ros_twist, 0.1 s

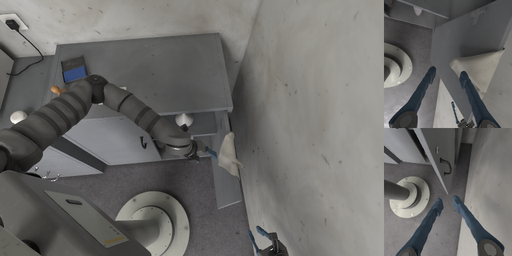R 353 -450 643, 27 47 -84, 87 -50 0, 27. L 473 -90 788, 28 -32 -90, 60 -68 43, 66. Camera 240 -189 1707, 31 23 -92, 58 -81 0

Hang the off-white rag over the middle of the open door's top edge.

right_twist: {linear: {x: 0.000, y: 0.000, z: 0.000}, angular: {x: 0.00, y: 0.00, z: 0.00}}
right_gripper: {position: 0.027}
left_twist: {linear: {x: -0.072, y: 0.087, z: 0.162}, angular: {x: -0.02, y: -0.03, z: 0.00}}
left_gripper: {position: 0.076}
